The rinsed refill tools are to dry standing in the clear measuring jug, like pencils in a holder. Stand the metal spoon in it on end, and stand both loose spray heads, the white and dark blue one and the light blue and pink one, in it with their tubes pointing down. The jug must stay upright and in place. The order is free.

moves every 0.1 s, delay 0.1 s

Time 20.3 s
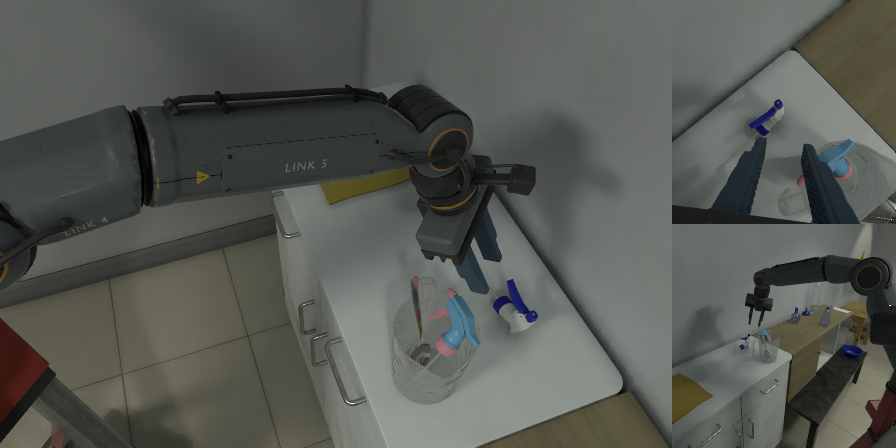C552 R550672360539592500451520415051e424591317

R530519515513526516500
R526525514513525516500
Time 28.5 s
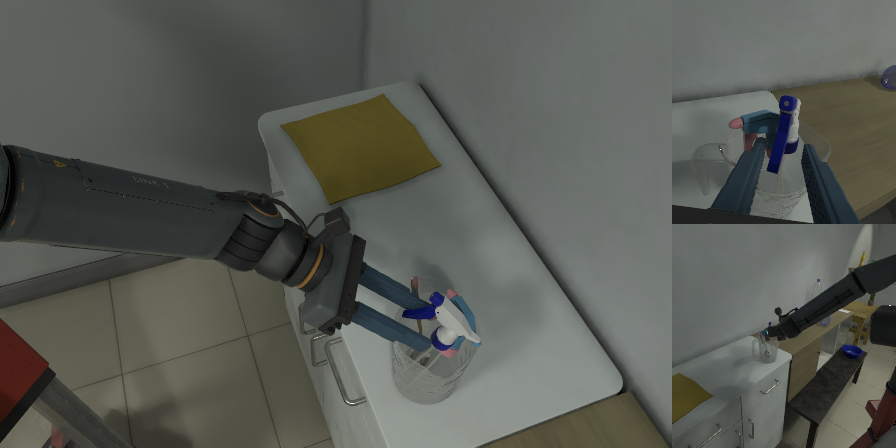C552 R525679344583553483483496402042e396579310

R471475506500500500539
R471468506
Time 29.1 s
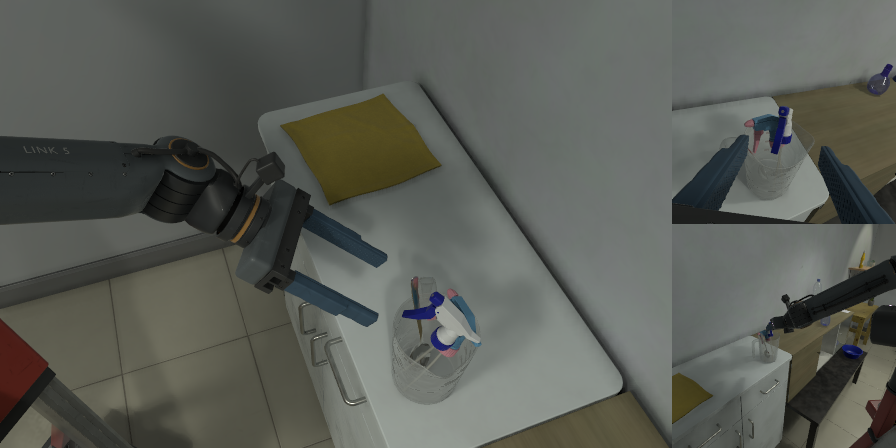C552 R508659348583553483483496402081e377575298

R488480502
R494490501
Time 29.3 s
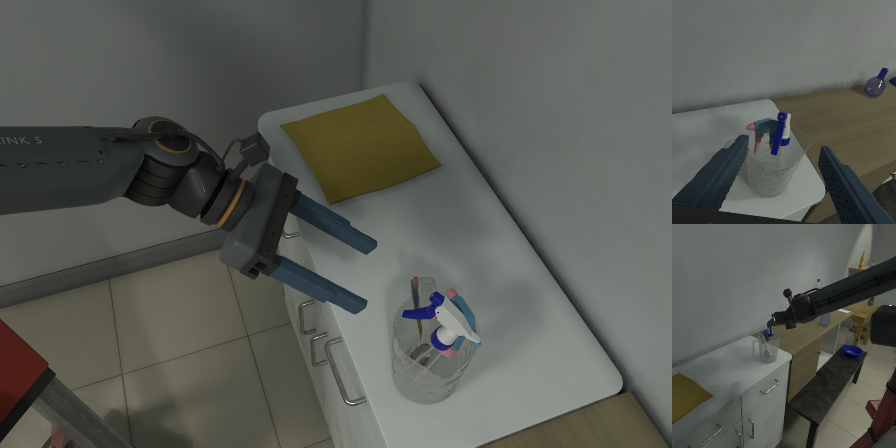C552 R505655348583553483483496402081e375575296

R499496501
hold
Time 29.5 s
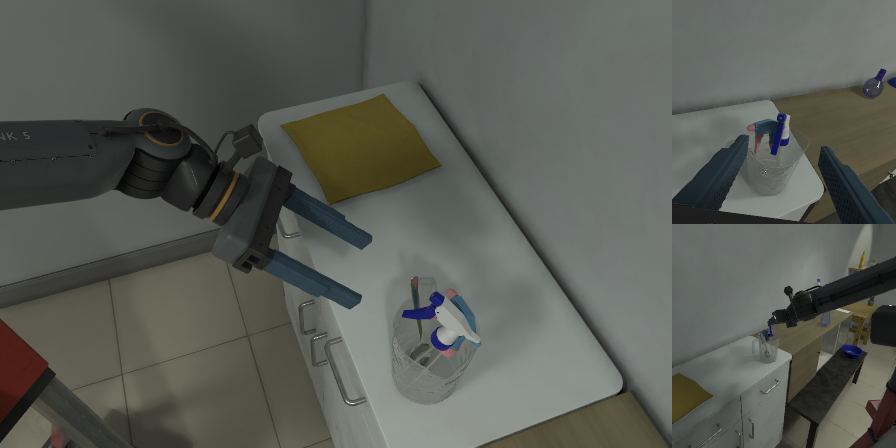C552 R505654348583553483482496402081e374575295

R500500500
hold
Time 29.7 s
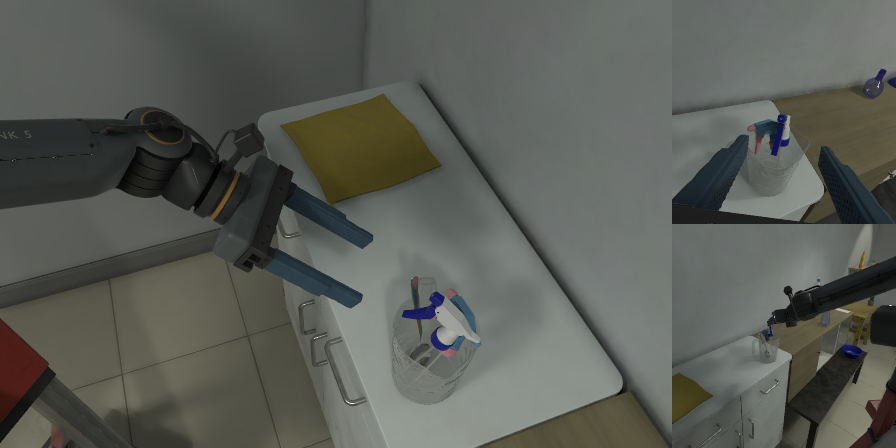C552 R505654348583553483482496402081e374575295

hold
hold
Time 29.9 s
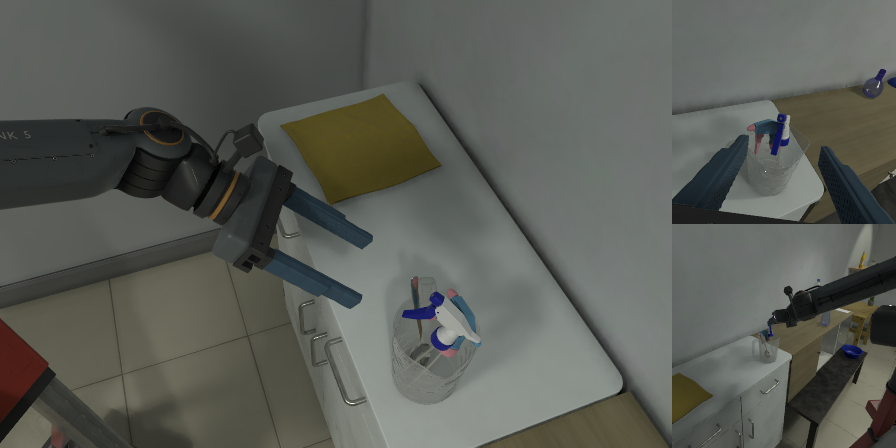C552 R505654348583553483482496402081e374575295

hold
hold
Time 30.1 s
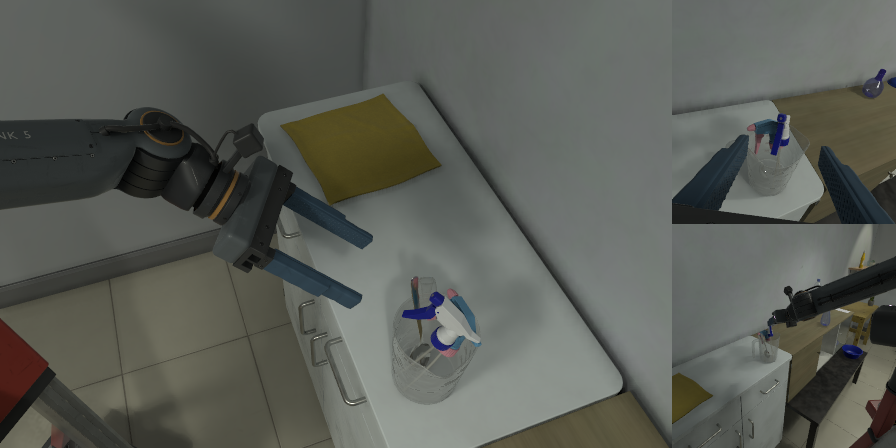C552 R505654348583553483482496402081e374575295

hold
hold
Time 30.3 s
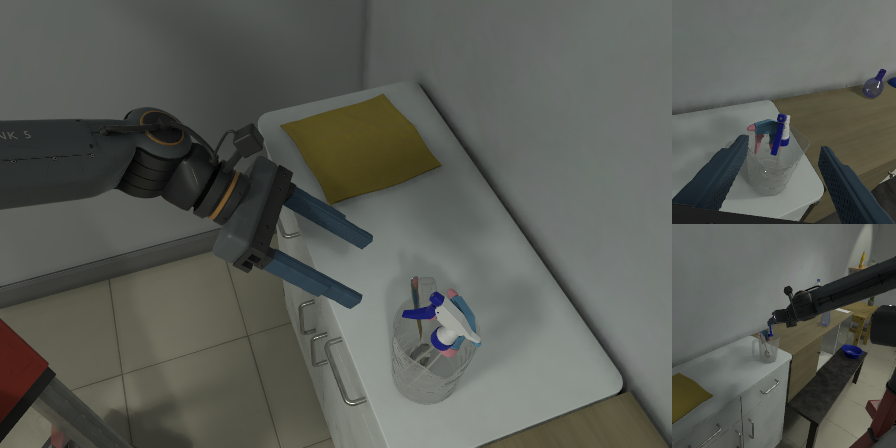C552 R505654348583553483482496402081e374575295

done
